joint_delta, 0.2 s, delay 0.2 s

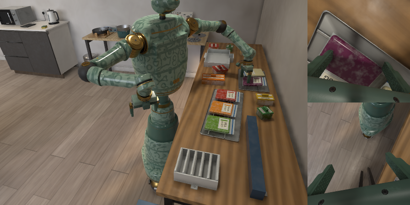R joints 51 83 -53 115 144 -124 100, 293 -400 1093, -31 15 -94, 42 91 0, 110. L joints 42 82 -74 78 109 -61 62, 331 593 906, 5 -2 -100, -79 61 -5, 106. Torso joints 448. Base. Camera 972 -904 1702, -64 54 -55, 67 74 -6

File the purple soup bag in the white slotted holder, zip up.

R504496500500504494507500 L490494505492525506389501 B500500500
